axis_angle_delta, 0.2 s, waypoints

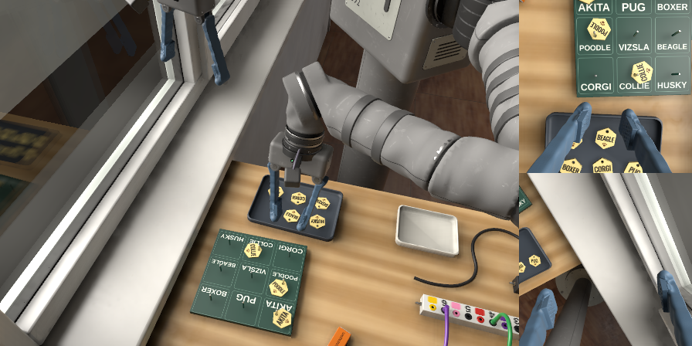R 491 0 1087, 0 0 -100, 54 -84 0, 124. L 410 281 907, 15 15 -98, 69 -73 0, 36. Camera 642 687 1532, -26 -62 -74, -92 39 0

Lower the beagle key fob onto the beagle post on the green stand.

left position: -2.0 -3.0 -1.7; rotation: -0.48 0.52 -0.71 4.3; gripper: 3.3
